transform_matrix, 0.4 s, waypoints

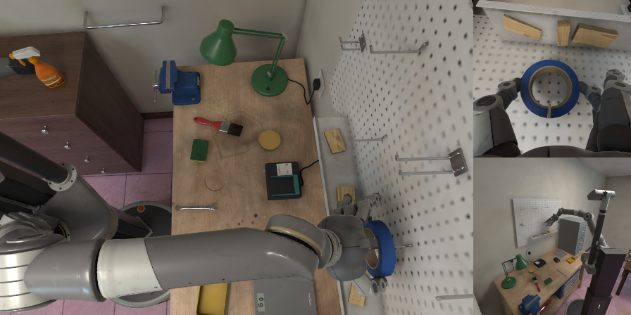R 689 534 592, 47 50 -73, -73 68 0, 103, tips 0 -67 176, 30 107 171, 0 59 178, -30 95 176. Camera 537 329 1281, -25 23 -94, 74 67 -4
matrix: -0.496 -0.731 0.468 0.689 -0.531 0.682 0.503 0.534 -0.687 0.001 -0.726 0.592; gripper: 0.103; thumb: 0.000 -0.067 0.176; index: 0.030 0.107 0.171; middle: 0.000 0.059 0.178; ring: -0.030 0.095 0.176

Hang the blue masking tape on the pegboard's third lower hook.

matrix: -0.500 -0.731 0.465 0.690 -0.532 0.682 0.502 0.534 -0.684 0.004 -0.730 0.587; gripper: 0.151; thumb: 0.000 -0.088 0.177; index: 0.030 0.123 0.158; middle: 0.000 0.086 0.179; ring: -0.030 0.122 0.159
